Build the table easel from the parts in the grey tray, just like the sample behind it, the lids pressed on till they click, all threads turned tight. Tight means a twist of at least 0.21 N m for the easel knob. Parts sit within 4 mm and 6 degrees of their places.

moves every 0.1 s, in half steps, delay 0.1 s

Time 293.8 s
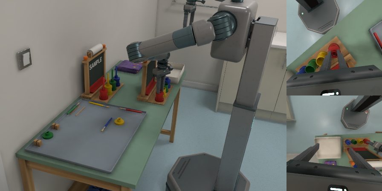C527 R588617766499600501454500411128e664561799 L539705677500600500427500432023e498613608

L501522496
L501512496
L501504496
L501502496
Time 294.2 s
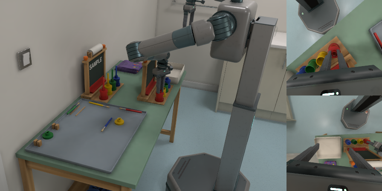C527 R587617766500600500454500411128e664561799 L539705677500600499427500432023e497612608

hold
hold
hold
hold
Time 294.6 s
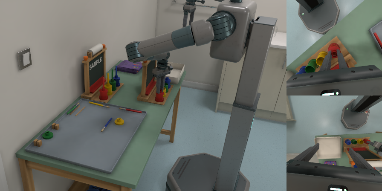C527 R587617766500600500454500411128e665561799 L539705677500600500427500432023e497612608

L501502496500500500517
hold
hold
hold
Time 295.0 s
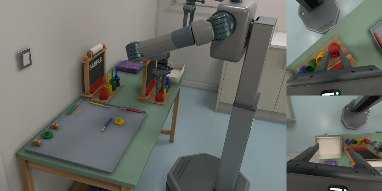C527 R587617766500600500454500411128e665561799 L539705677500600500427500432039e497612608

L501500496
L501486496
L500468494
L494442487500498500500
L482428474499494502500
L458438446499486502500e471452445
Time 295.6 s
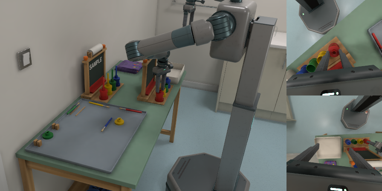C527 R587617766500600500454500411128e665561799 L539700677500600500427500432040e496610607

L435458417499480504500e471456411
L414480390498474506500e474462378
L403488375498472506500e482468355
L397494367497470508500e491468350
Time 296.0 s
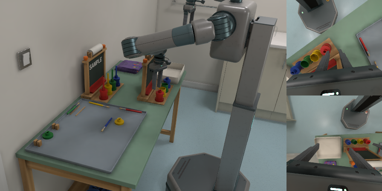C527 R587617766500600500454500411128e665561799 L530692665498600499434498425040e491602594

L396494364497470508500e500466347
L395492366499470508500e511464353
L395492368499470508500e519462354
L395492366499470508500e528464359
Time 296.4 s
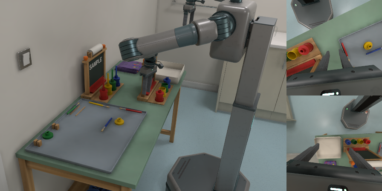C527 R587617766500600500454500411128e665561799 L512691643495600498449495414040e491597568

L395492366499468508500e534466370
L395492366499468508500e540468378
L395492368501468509500e544466386
L395492366501470509500e546466396
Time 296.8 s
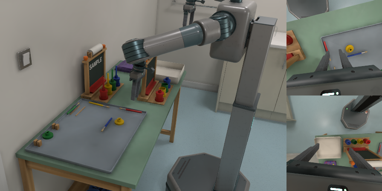C527 R587617766500600500454500411128e665561799 L495690620491600496466493406040e497591544

L395492366501470509500
L395492366501470509500
L395492368501470509500
L395492368501470509500
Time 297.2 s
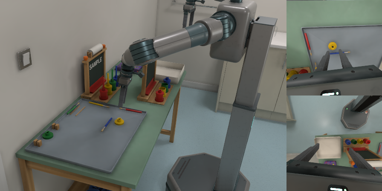C527 R587617766500600500454500411128e665561799 L477689597487599495483493402040e506585527

L395490368503470510500e535480451
L395492368503470510500
L395490368503470510500
L395492368503470510500
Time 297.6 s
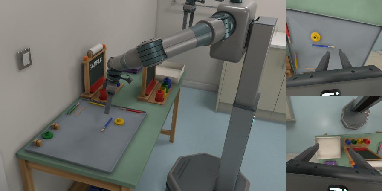C527 R587617766500600500454500411128e665561799 L459688575484598494501494400040e513582517

L395490368503470510500
L397492367503470510500
L398490369503470510500e499500502
L406492379503472510500e489502513
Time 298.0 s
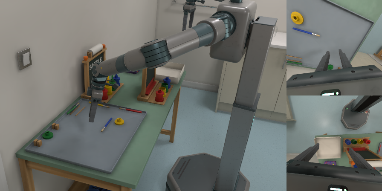C527 R587617766500600501454500411128e665561799 L441686552481598493519497402040e516581513

L415492395503474510500
L438498424501482509500
L462504452500488506500
L483504477
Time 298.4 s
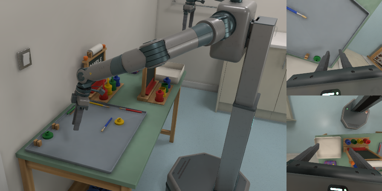C527 R587617766500600501454500411128e665561799 L427686533477597492534500406040e515582515

hold
hold
hold
hold
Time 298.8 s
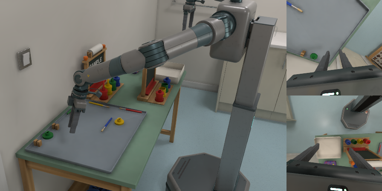C527 R587617766500600501454500411128e665561799 L424686530476597491536500407040e514583516

hold
L503498503
L504498506
hold
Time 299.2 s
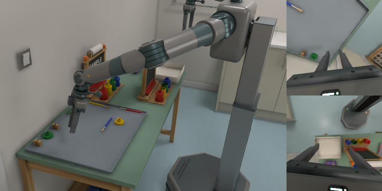C527 R587617766500600501454500411128e665561799 L424687530476597491536500407040e514583516

hold
hold
hold
B499503497
B496511489
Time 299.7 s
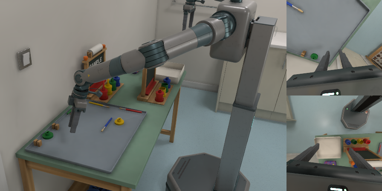C527 R587617766500600501454500411128e665561799 L425687531476597491536500407040e514583516

B491524476
B486537464
B482548454
B480556446
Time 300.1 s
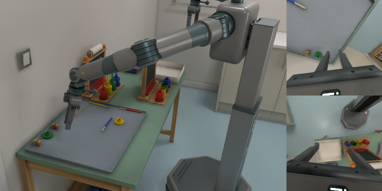C527 R596617759500600500447500415128e674561788 L416686537475597492529500404040e506583514

B478562441
B478564438
B479562439
B481557443
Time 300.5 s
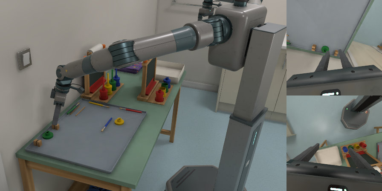C527 R613617736500600501434500425128e694561755 L399686547474597497513500401040e485583511

B483550451
B485541460
L504494501 B489529471
B494516483
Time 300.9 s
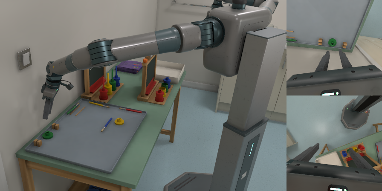C527 R623617718500600501424501434128e707561723 L386687559475597500499500400040e465583513

hold
hold
hold
hold
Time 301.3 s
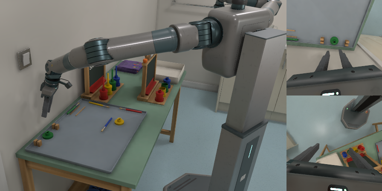C527 R625617717500600500423500436128e710561717 L384686562474597500498500400040e461583514

hold
hold
hold
hold
